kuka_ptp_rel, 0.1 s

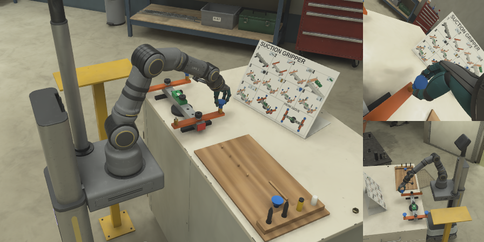R joints 5 18 20 106 -2 21 -3, 534 129 1010, -2 3 -100, 95 30 -1, 27, tips 13 19 104, 20 59 105, 5 59 106. Torso joints 576. Base. Camera -215 -1050 1885, 35 74 -57, 90 -43 1

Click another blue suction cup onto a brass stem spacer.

GRIP(28.9)
SET_index({index_x 0.2, index_y 1.8, index_z 0.0})
SET_middle({middle_x 0.0, middle_y 1.7, middle_z 0.1})
